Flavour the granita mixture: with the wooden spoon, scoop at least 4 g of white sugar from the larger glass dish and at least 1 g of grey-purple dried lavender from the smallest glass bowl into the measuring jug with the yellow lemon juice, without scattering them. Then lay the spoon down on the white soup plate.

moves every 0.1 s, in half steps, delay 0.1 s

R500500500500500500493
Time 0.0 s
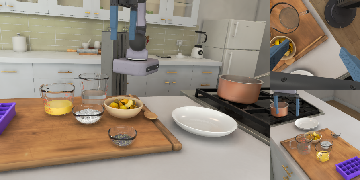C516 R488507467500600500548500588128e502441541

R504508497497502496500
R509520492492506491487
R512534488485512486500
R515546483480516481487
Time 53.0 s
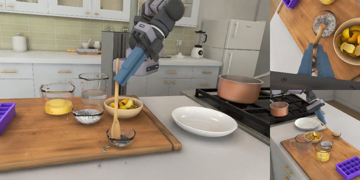C516 R489535399446579469548559565010e516476496

R511510502495514474500
R503512504495516472500
R495512507495516472500
R491512508495516470500
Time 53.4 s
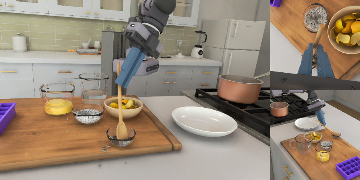C516 R490537400460587472566549556010e512476495

R490514510494516468500
R490514510494516467500
R489514508496516466500
R489512508498516466500
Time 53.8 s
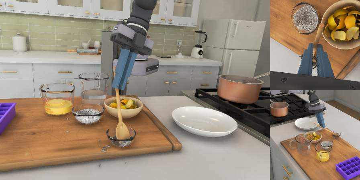C516 R488540402478593471583534545010e506472498

R489512508498514466500
R491510506498514466500
R493508505500514465500
R495510505500514465500
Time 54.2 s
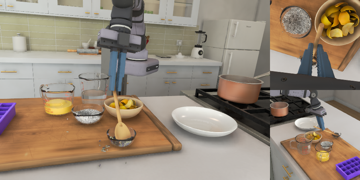C516 R486543403499596472593511535010e498471499

R494510503500514465500
R494510503500514465500
R494512501497512470500
R496516501487504484500
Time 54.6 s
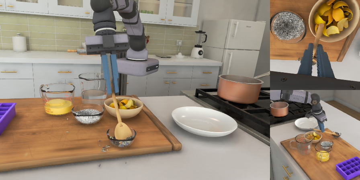C516 R485545404521593470596487525010e490474498

R497520507478498500500
R494520513473494509500
R491518516470494511500
R485514519467496508500
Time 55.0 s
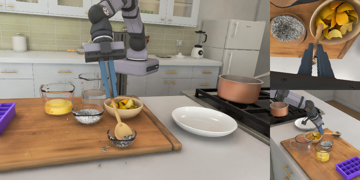C516 R484549405522586455595491529010e489465505

R481508522468496504500
R481504520472498501500
R490502510477500498500
R496500503485500497500
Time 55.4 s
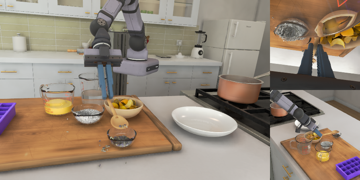C516 R480551409521574437595500532010e488457513

R500500500493500497500
hold
hold
hold
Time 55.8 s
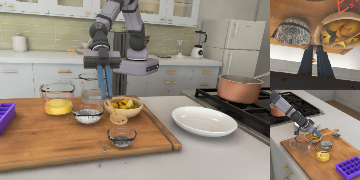C516 R480551409522571433595500532010e487456514

hold
R500484500498500500500
R500470500496500499500
R500464502496500499500
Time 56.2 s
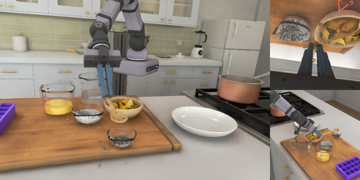C516 R480548409522570432595500532010e488456515

R498466502496500499500
R496464503496500499500
R497462505496502499500
R495458507496502499500
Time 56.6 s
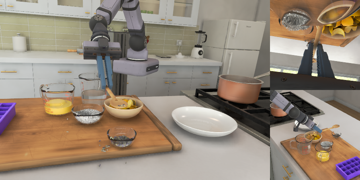C516 R480541410523568430595500531010e488453519

R494458509493504497500
R488460514493504497500
R485460519493506497500
R480462526494508499500
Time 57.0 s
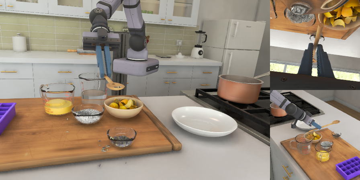C516 R478532413522564426596500528010e489449524

R475466531496508499500
R468470536498510498500
R465476541500510500500
R461482545500512500500
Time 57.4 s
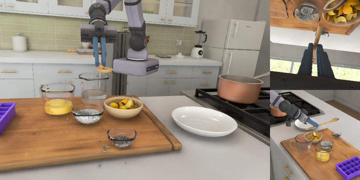C516 R472525420517562423598500521010e491445532

R460488548502512500500
R459492546502512500500
R459498546500512500500
R459502546500510500500
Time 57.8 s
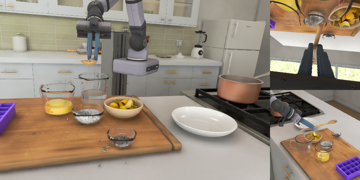C516 R463522430510562422599500512010e492442540

R461506543502510500500
R463510541502510502500
R464512539500510502500
R466512537500510500500
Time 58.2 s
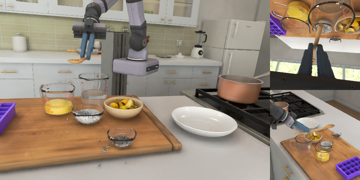C516 R455524439504562422600500505010e493440545

R465514535502510500500
R467514534504508499500
R471514532504506501500
R473516529504506501500
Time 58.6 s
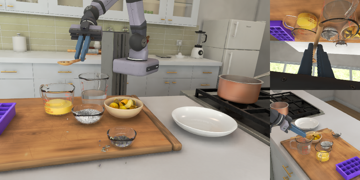C516 R448527447499563423600500499010e493440547

R474516527506508499500
R478518522508506499500
R479520520506506501500
R481522520506506501500
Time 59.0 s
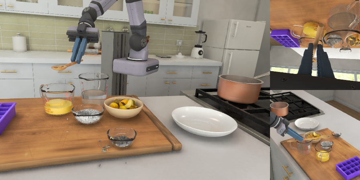C516 R442530453496567426600500494010e492440548

R485524519506504501500
R488526514506502499500
R489526508506502499500
R493526505506502499500
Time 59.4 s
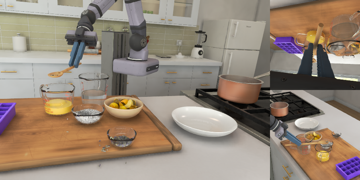C516 R439536456494570429600500491010e490441547

R497526505504502499500
R499516504
hold
hold
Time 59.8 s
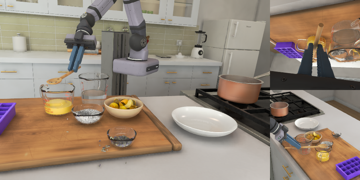C516 R438540457493572431600500490010e488442545

R500500500
R500500498502500502500
R494496499505496507500
R490490500508492513500
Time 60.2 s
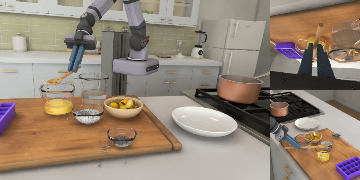C516 R438540457493572431600501491010e488442545

R490488500511490516500
R489486498513488518500
R487484496514486522500
R485482497516486524500
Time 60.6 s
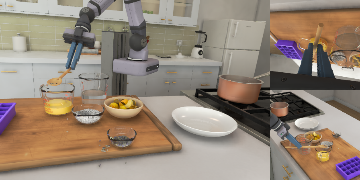C516 R436537457489577437599514500010e490441545

R487480494517486525500
R487480494517484525500
R488480492517484525500
R490480492519484525500
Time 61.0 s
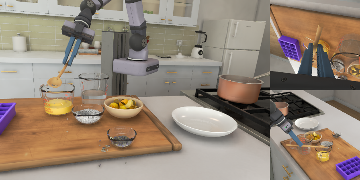C516 R433533456480582446594532514010e491441545

R492480491519484525500
R494480489517484525500
R494478489517484525500
R496478489519484525500
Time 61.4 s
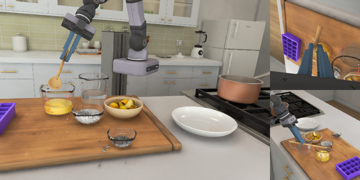C516 R431529454470584454584546530010e493441544

R498476486519486525500
R500476486517486525500
R502478486517484525500
R502478486517484525500
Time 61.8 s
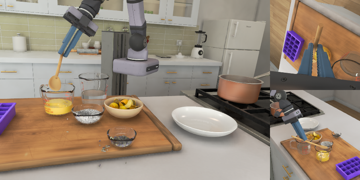C516 R431523451459583462570555545010e495441541

R502480486516486524500
R504484487514488520500
R506486487511490518500
R506484489509490517500
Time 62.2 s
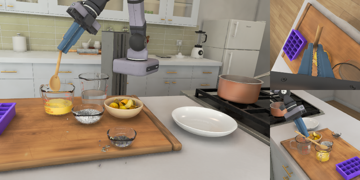C516 R431519448449579467555560559010e496442539

R512472490502490512500
R522458486494488509500
R532452472492482514500
R537454455496480521500
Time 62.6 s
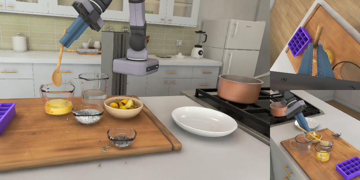C516 R435512445445574462543565563010e498441540

R538474436501480526500
R537494424505482528500
R540510418505484530500
R546518417504484532500
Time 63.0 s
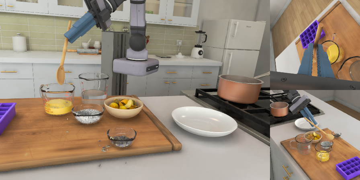C516 R443508431437563455521570569010e500442536

R557524421501484530500
R564524426501484528500
R574524436499484527500
R584524447496484525500
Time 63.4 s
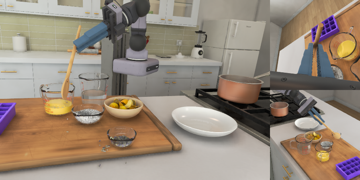C516 R455513414430549449497570571010e505449522

R591522462494484523500
R595520477494486521500
R596522489496490521500
R595528495498492525500
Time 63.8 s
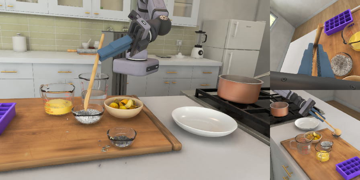C516 R476517406428535439477571567010e513454514

R587536487495494527500
R577540476493494528500
R560536473492494524500
R545526478493496517500
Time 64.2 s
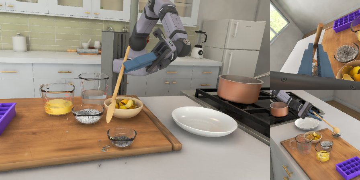C516 R494525402426518435461567563010e525465506

R523514490
R508506499500498502500
R498500500
hold
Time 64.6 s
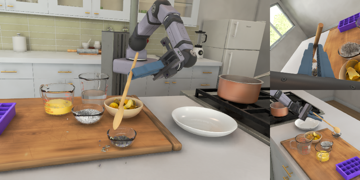C516 R498528400426512433456566561010e529472502

hold
hold
hold
hold
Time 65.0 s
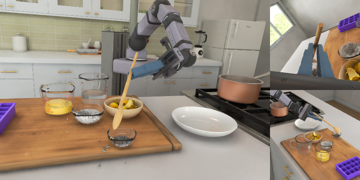C516 R498528400426512433456566561010e529471503

R500500498
hold
hold
hold
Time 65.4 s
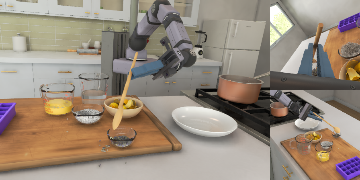C516 R498528400426512434456566561010e529472502

R496516501
R496534501
R496542501
R496538501
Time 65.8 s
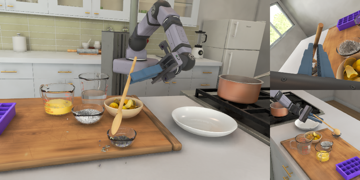C516 R497532400426512433456566561010e529473501

R492526501499502492500
R490514502497502484500
R486506502498502478500
R484504501498502476500
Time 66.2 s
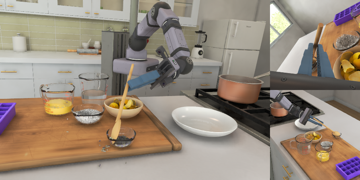C516 R496537400427517434461570560010e529475500

R484502501498504476500
R486502500497504474500
R484504501497504470500
R480508502496504466500
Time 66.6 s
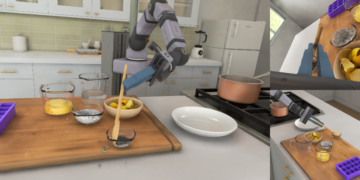C516 R492538400430529435477577559010e525470502

R478510502496504464500
R480510502498506464500
R488510502500510465500
R496508503501516469500
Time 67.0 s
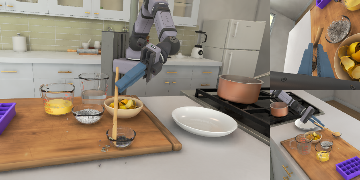C516 R488539401437545437501582557010e519464505

R500508502501520469500
R502508502501520469500
R501508504501520469500
R501508504501520469500
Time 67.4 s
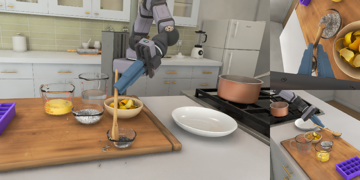C516 R488541402441560446528579555010e517463506

R501508504500520467500
R503508504501520469500
R503506504501520469500
R501506504500518467500
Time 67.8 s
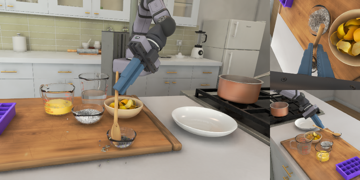C516 R488543403449573454554569548010e514463505

R494506501502510465500
R487502498504502465500
R486502498504500463500
R487502498504500463500
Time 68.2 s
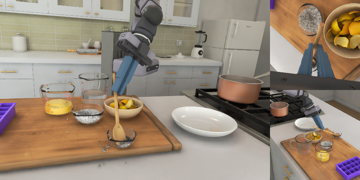C516 R487544403467585458573551546010e509462505

R487500498504500463500
R487500496502502463500
R478502492502496467500
R468508489505490471500
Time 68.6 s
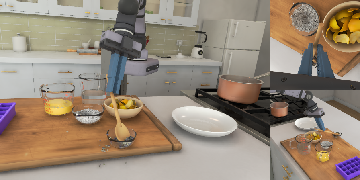C516 R484544402491591460584528546010e500463504

R464516490503484471500
R462520492499482470500
R465524496490482469500
R471526499485482472500
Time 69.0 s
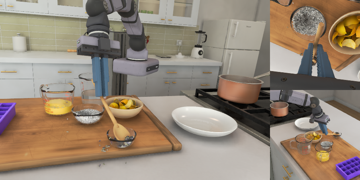C516 R476547400516591462582509557010e488472500

R480526503483488475500
R487522506483496475500
R489516506484500476500
R491512506486502478500
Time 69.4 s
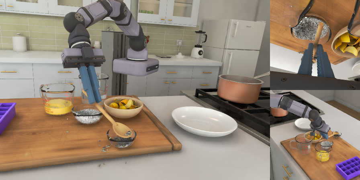C516 R472552401536580453579501562010e478476501

R496510503487500484500
R498508502486500492500
R498504502489500498500
hold
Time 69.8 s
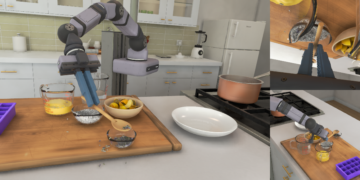C516 R471554402544571445579499562010e474477503

hold
hold
hold
hold
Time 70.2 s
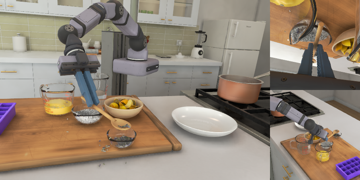C516 R471554402544571444579500562010e474476503

hold
R502500500
hold
hold
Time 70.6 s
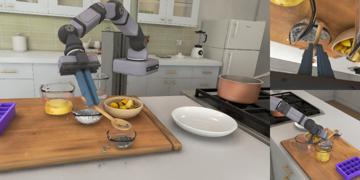C516 R471554402544571444579500562010e474476503

hold
R500498500
R500486502498502498500
R500472502
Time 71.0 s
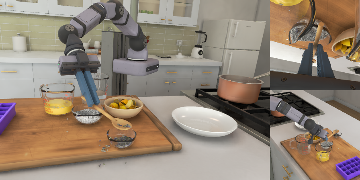C516 R471554402544570444579500562010e474476503

R498466502498500498500
R498466502498500498500
R498464502495502497500
R499462506495504495500
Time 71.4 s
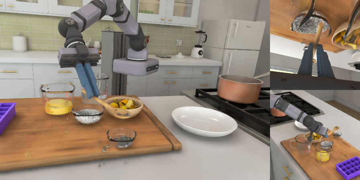C516 R471547402544569442579500561010e475472505

R498460513495506497500
R495460515495506497500
R492460522495508495500
R488462526495512495500
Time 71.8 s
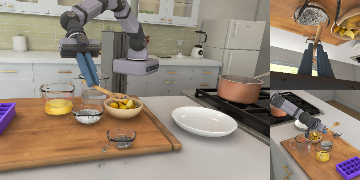C516 R470538405543565437582500557010e476466510

R486466535495516497500
R483468542498518498500
R480472548500520498500
R479476552500520500500
